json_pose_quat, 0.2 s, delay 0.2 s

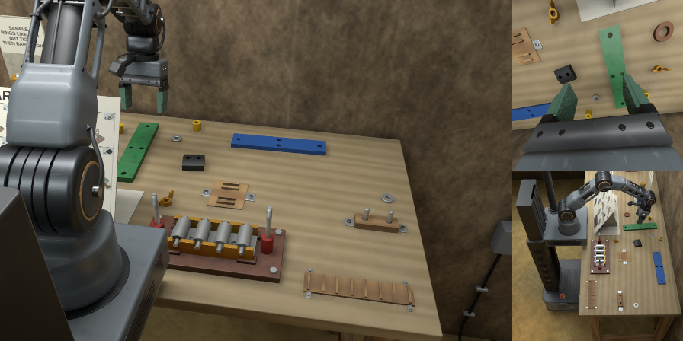R 538 52 1008, -27 0 -96, 3 100 -1, 74. Base. Camera -349 -308 1522, 80 8 -60, 13 -99 3
{"arm": {"position": [0.538, 0.052, 1.008], "rotation": [0.134, -0.015, -0.991, 0.001], "gripper": 0.074}, "base": [0.000, 0.000, 0.000]}

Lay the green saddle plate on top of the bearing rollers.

{"arm": {"position": [0.562, 0.092, 0.929], "rotation": [0.097, 0.019, -0.995, 0.002]}}
